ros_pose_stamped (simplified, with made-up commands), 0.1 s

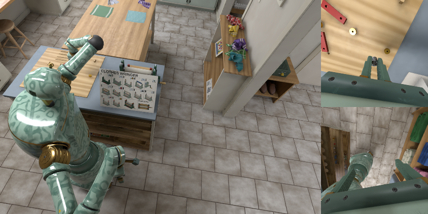R 341 -331 273, 1 0 -100, 0 -100 0, 110. L 121 583 128, 0 0 -100, 96 -30 0, 15. Base. Camera 404 -579 1219, 20 51 -84, 97 -24 9
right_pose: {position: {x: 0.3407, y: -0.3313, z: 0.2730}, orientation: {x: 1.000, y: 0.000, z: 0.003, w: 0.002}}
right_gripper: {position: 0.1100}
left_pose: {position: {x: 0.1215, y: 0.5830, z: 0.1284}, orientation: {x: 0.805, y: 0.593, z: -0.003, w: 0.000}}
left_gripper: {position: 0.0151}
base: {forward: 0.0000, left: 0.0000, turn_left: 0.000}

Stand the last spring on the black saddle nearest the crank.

right_pose: {position: {x: 0.3413, y: -0.3315, z: 0.2727}, orientation: {x: 1.000, y: 0.000, z: 0.002, w: 0.002}}
left_pose: {position: {x: 0.1219, y: 0.5828, z: 0.1284}, orientation: {x: 0.805, y: 0.593, z: -0.003, w: 0.000}}
left_gripper: {position: 0.0002}
base: {forward: 0.0280, left: -0.0111, turn_left: 0.027}
